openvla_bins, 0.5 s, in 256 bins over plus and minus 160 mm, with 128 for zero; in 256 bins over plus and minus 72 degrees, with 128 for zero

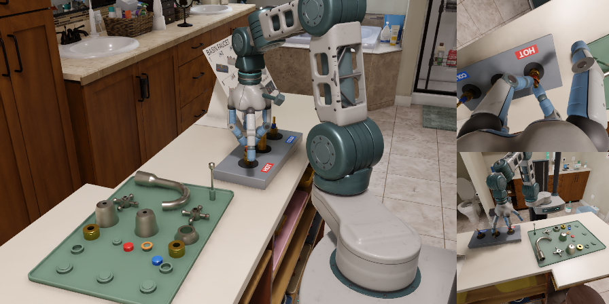R 55 -32 1200, 1 90 43, -100 1 -1, 3, tips 0 -10 158, 99 0 155, 0 12 158, -100 0 155. Base. Camera 589, -1 -90 -43

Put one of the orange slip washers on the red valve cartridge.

128 133 129 128 128 128 0 128 128 128 127 128 128 128 128 128 128 128 128 128 128 128
